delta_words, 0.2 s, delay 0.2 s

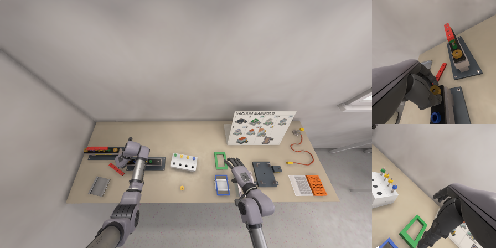R 255 760 101, -9 94 33, -25 -34 91, 96, tips 15 -12 123, 26 105 124, 5 106 125, -16 106 122, -40 102 103. L -401 861 178, 0 100 0, 92 0 38, 21, tips 15 -29 125, 22 -64 126, 5 -66 125, -11 -40 66, -27 -37 59. Base. Head 0 62. Camera 968, 0 88 47, 100 0 0

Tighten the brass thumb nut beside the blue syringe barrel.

R right 0 tipaway 0t500500500 L right 1 down 1 cw 38 close 17t501484495i499510497m500510496r500500496l500500497 B500500500
